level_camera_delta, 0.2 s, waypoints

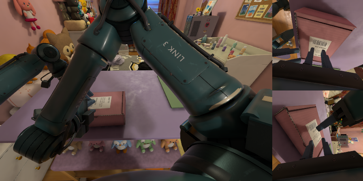R -174 310 282, 5 48 88, 4 -88 48, 28. L -209 316 347, 41 91 3, -6 0 100, 24. Base. Head -36 39. Camera 437, 0 63 78, 100 0 0

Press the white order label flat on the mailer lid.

R557494515484493500508 L475465499500500500540 B500500500
